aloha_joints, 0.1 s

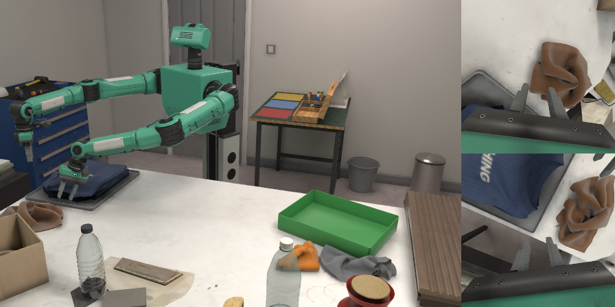R joints 89 11 -91 32 -89 89 -134, 822 -187 1009, -1 0 -100, 41 91 0, 30. L joints 82 15 -99 66 -109 57 -47, 780 31 893, 39 -13 -91, 88 -25 41, 36. Torso joints 674. Base. Camera 1413 1634 1687, -66 -67 -35, -72 70 2
[1.425, 0.254, -1.730, 1.154, -1.910, 0.990, -0.818, 0.33, 1.562, 0.185, -1.594, 0.557, -1.547, 1.556, -2.343, 0.28, 0.674, 0.000, 0.000, 0.000]

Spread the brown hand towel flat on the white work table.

[1.414, 0.246, -1.733, 1.131, -1.913, 0.968, -0.853, 0.33, 1.562, 0.185, -1.594, 0.557, -1.547, 1.556, -2.343, 0.28, 0.674, 0.000, 0.000, 0.000]
